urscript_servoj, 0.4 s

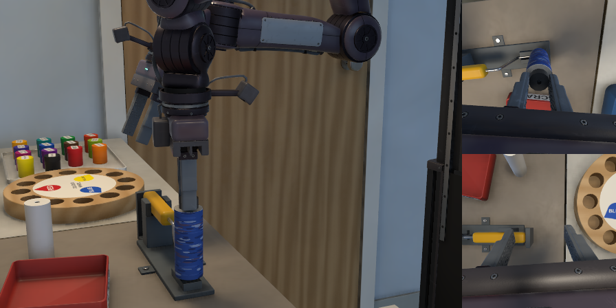R joints -15 0 6 115 -5 -75 5, 460 -264 184, 42 -4 -91, -10 -99 0, 69. L joints 75 2 -107 61 -67 -5 -52, 497 -13 141, 0 -1 -100, 37 93 -1, 26. Torso joints 943. Base. Camera 913 781 428, -51 -83 -24, -85 53 -1
servoj([-0.2586, -0.0076, 0.1063, 2.0129, -0.0834, -1.3135, 0.0883]) # right
rq_move(95) # right
servoj([1.3013, 0.0310, -1.8702, 1.0573, -1.1664, -0.0887, -0.9004]) # left
rq_move(194) # left
set_torso([0.943])
set_base([0.000, 0.000, 0.0000])

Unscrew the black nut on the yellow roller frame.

servoj([-0.2592, -0.0074, 0.1064, 2.0093, -0.0832, -1.3092, 0.0883]) # right
servoj([1.2011, 0.0422, -1.6898, 1.0059, -1.2553, -0.2461, -0.0837]) # left
rq_move(255) # left
set_torso([0.945])
set_base([0.000, 0.000, 0.0004])
